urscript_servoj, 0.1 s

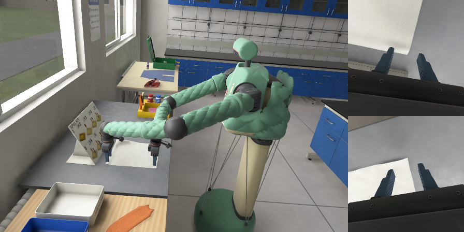R joints 65 -4 -86 84 64 -92 88, 627 334 54, -1 0 -100, 1 100 0, 50. L joints 83 40 -103 74 89 -71 -146, 925 331 53, -1 0 -100, 1 100 0, 50. Torso joints 760. Base. Camera 544 1641 978, -1 -91 -42, -100 -2 8
servoj([1.1348, -0.0701, -1.5097, 1.4743, 1.1233, -1.6121, 1.5289]) # right
rq_move(139) # right
servoj([1.4548, 0.7014, -1.8051, 1.2932, 1.5620, -1.2475, -2.5430]) # left
rq_move(138) # left
set_torso([0.760])
set_base([0.000, 0.000, 0.0000])

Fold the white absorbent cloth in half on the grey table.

servoj([1.1149, -0.0694, -1.5230, 1.4517, 1.1018, -1.5868, 1.5133]) # right
servoj([1.4293, 0.6877, -1.8027, 1.2663, 1.5509, -1.2247, -2.5512]) # left
set_base([0.000, 0.000, -0.0002])
